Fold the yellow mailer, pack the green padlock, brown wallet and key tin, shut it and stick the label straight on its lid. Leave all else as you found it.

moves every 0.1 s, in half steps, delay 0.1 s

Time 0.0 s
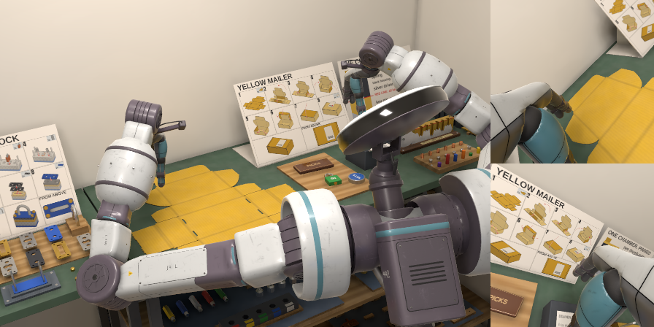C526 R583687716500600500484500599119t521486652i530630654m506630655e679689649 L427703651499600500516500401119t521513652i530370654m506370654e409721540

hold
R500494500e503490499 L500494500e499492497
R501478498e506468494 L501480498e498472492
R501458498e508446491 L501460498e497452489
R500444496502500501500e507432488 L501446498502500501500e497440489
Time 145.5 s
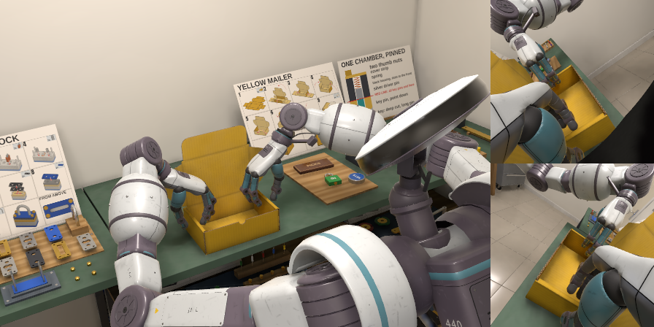C526 R506723637500600500410500456032t521532653i530584654m506585654e631686617 L453723610500600500410500456044t521468653i530416655m505393660e437717504

Lm500521495
hold
hold
R499456502 L499458502
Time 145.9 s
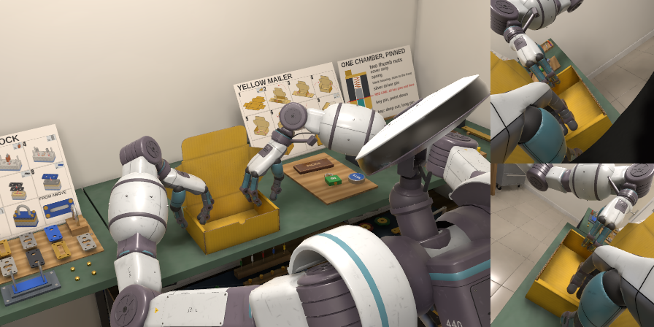C526 R506723637500600500410500456032t521532653i530584654m506585654e631686617 L453723610500600500410500456033t521468653i530416655m506415655e437716504

R506414501t500497500i500503500m500502500e500454507 L498418499498496499500t500502500i500498500m500499500
R542412508t500494500i500507500m500506500 L491408488498480496500e482462499
R586456515t500491500i500509500m500509500 L484442472495464493500e476486470
R612484522t500489500i500510500m500511500 L475462467493452489500
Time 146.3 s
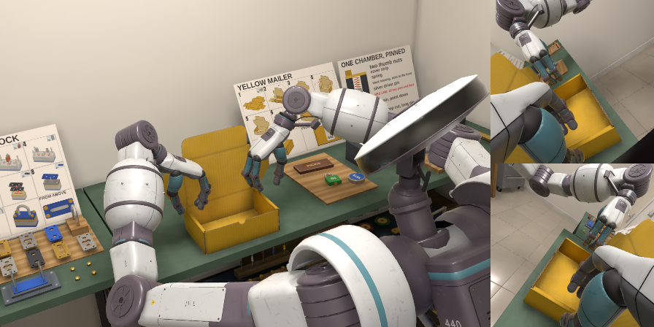C526 R511710638500600501410500456040t521528653i530588654m506588654e633680618 L451709608501600499414500449035t521470653i530414655m506414655e436711506

R612488525500502500500t500489500i500511500m500511500 L473468471493450489500
R601488528500514500500t500488500i500511500m500511500 L470466471493450489500
R588490532498528499500t500490500i500510500m500509500e587488481 L469462470493450489500
R568492541498542499500 L467464469493450489500
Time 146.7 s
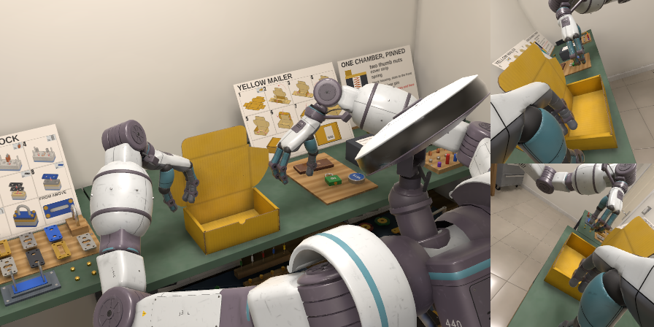C526 R532707643499600501408500462067t521514653i530602654m506602654e652680615 L446702602510599495437503423036t521470653i530414655m506414655e431711497

R551496557498548499500 L465464473494450490500
R532500569500550500500 L464466475494450490500
R518504577500552500500 L463466476493450489500
R511506578500552500500 L461468475493452489500
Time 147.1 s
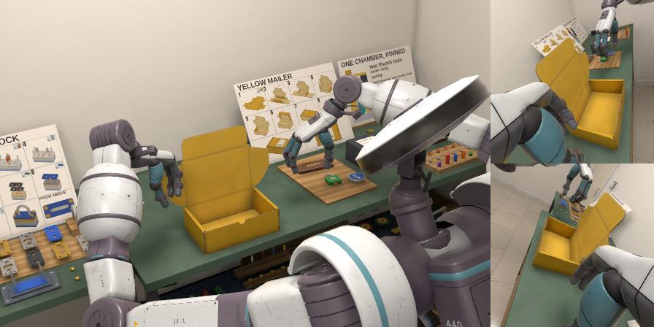C526 R541707655500600500400500493076t521510653i530606654m506606654e664678612 L440694597519598496467502406036t521470653i530414655m506414655e426710488

R509506577500552500500e508486498 L465470477494454490500
R511504578503552499500 L477480484497470494500
R510504579503552499500 L492492493
R509506581503552499500
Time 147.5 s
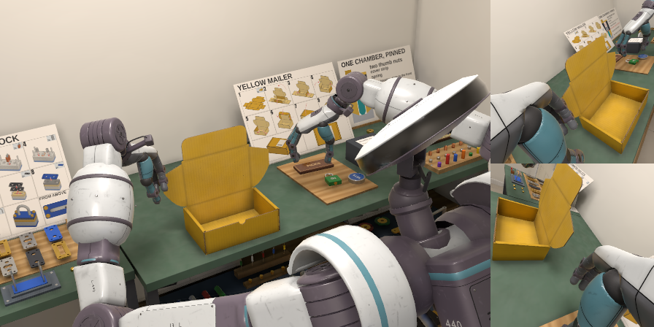C526 R544707670500600500404500529076t521510653i530606654m506606654e665675611 L435689593526597498493500400036t521470653i530414655m506414655e424708481

R507508580502552501500
R508506578503552499500
R509504577503552499500
R509504577503552499500e474486508
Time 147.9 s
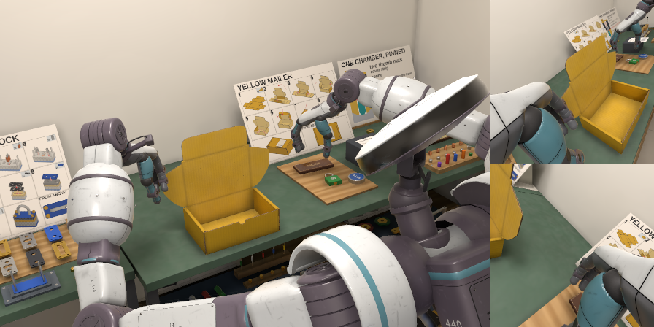C526 R546709686500600499421501561076t521510653i530606654m506606654e662674612 L435689593525597498493500400036t521470653i530414655m506414655e423708481

R508504578503552499500e466486511
R508508578503552499500e461486512
R506516577503550499500
R504536569503542499500
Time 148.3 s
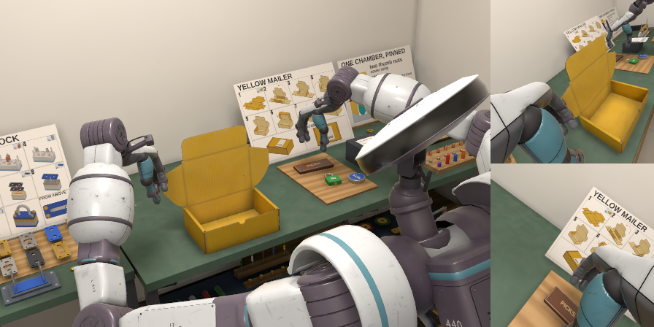C526 R548710701500600499448501585076t521510653i530606654m506606654e656672614 L435689593525597498493500400036t521470653i530414655m506414655e424708481

R499552557503532499500
R501544535504518498500
R498518515
R499502502
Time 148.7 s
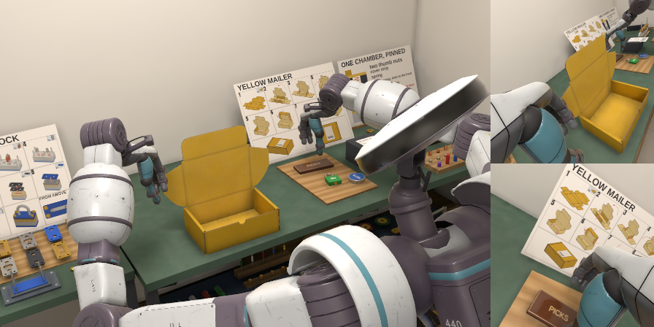C526 R548717711500600499465501594076t521510653i530606654m506606654e648674616 L435690593525597498493500400036t521470653i530414655m506414655e423708481

hold
hold
hold
R500502500
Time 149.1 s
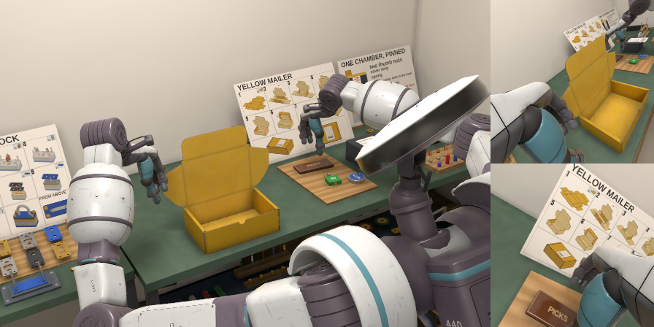C526 R548717711500600501465500594076t521510653i530606654m506606654e648674616 L435689593525597498493500400036t521470653i530414655m506414655e424708481

R499500497
R500498496 L500500500
hold
hold
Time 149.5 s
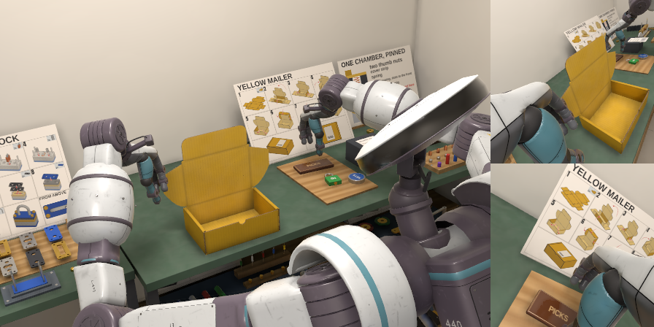C526 R548717711501600501465500594076t521510653i530606654m506606654e648674616 L435689593525597498493500400036t521470653i530414655m506414655e423708481

hold
R504532500
R511562501
R513580501e512530495
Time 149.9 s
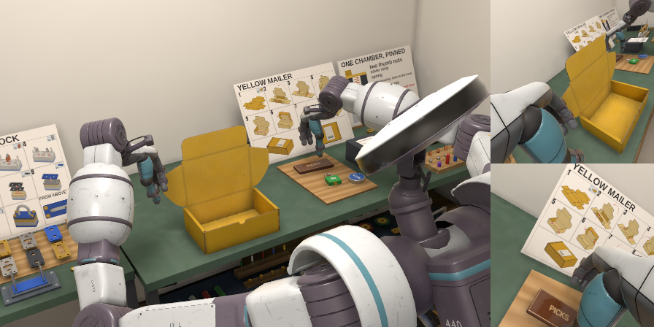C526 R549720711501600501465500594076t521510653i530606654m506606654e648675616 L435689593525597498493500400036t521470653i530414655m506414655e424708481

R508568502e509522496
R503552499
R498534499 L498500499
R498516499
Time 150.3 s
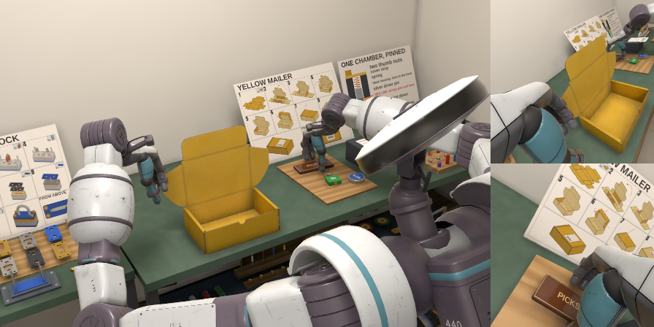C526 R550733711501600500465500594076t521510653i530606654m506606654e650680615 L435690593525597498493500400036t521470653i530414655m506414655e424708482

hold
hold
Rt500504500i500498500m500498500
Rt500507500i500494500m500495500
hold
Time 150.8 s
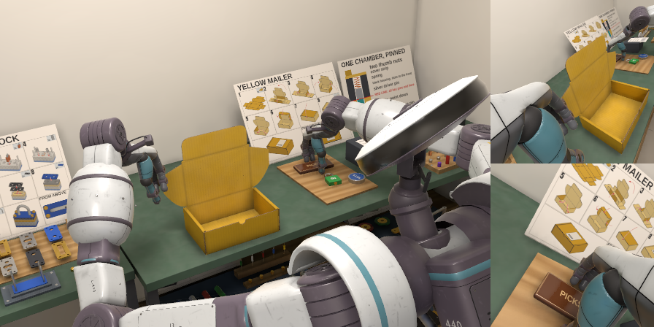C526 R550734711501600501465500594073t521512653i530605654m506605654e650681615 L434689593525597498493500400036t521470653i530414655m506414655e423708482

Rt500505500i500495500m500495500
Rt500504500i500495500m500495500
Ri500495500m500495500
Rt500503500i500495500m500495500
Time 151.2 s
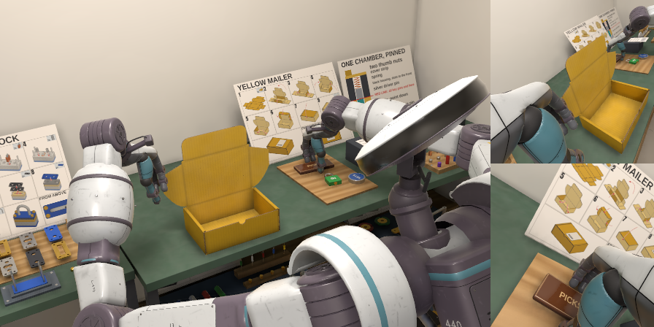C526 R550734711501600501465500594060t521518653i530598654m506599654e650681615 L434689593525597498493500400036t521470653i530414655m506414655e423708481

Rt500503500i500495500m500495500
Rt500503500i500495500m500495500
Rt500504500i500495500m500495500
Rt500501500i501500500m499500500
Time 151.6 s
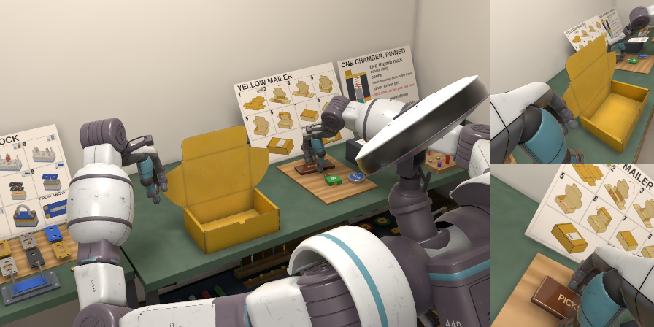C526 R550734711501600501465500594053t521520653i530593654m506593655e650681615 L434689593525597498493500400036t521470653i530414655m506414655e423708482

Rt501511499i500494499m500498499
Rt502523496i500488498m500494498
Rt502530493i499482496m500490497
hold
Rt502529494i500480496m500488498
Rm501488497
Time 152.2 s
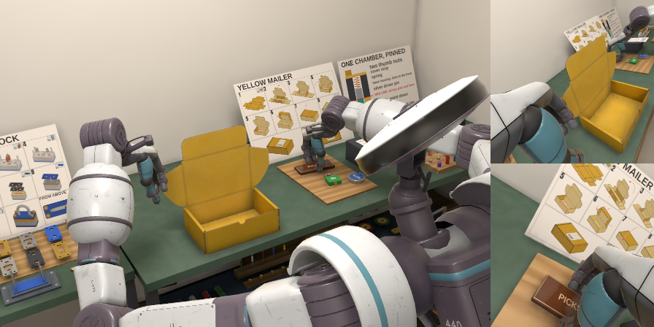C526 R550734711501600500465500594049t521523653i529593654m505593654e650681615 L434689593525597498493500400036t521470653i530414655m506414655e423708481

hold
Rt502529493
hold
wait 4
R501454498
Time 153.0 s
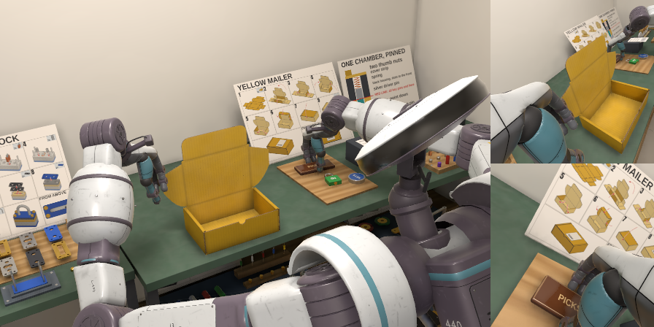C526 R550734711501600500465500594049t521523653i530591654m506592654e650681615 L434689593525597498493500400036t521470653i530414655m506414655e423708482

R500408496
R498380480e511450501
R494398458e517454498
R490430425500498500500e531472495
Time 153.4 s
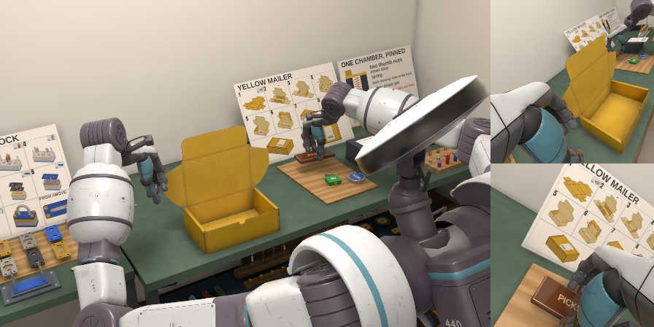C526 R550720710500600501465499594049t521523653i530591654m506592654e651676615 L434689593525597498492500400036t521470653i530414655m506414655e423708482

R486464400e540488491
R483490384498496499500e544496488
R484492383e535496490
R483494380497496501500e534498489
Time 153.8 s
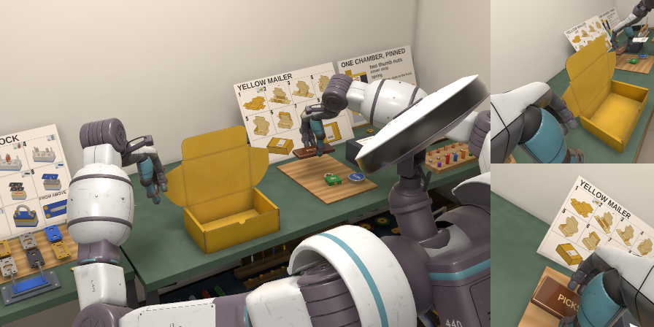C526 R547711692500600502464499593049t521523653i530591654m506592654e658672614 L434690593526597498493500400036t521470653i530414655m506414655e424708481

R483494380e526498492
R481494381498496499500e520498493
R482496382497496498500e511498497
R477494383e500496500
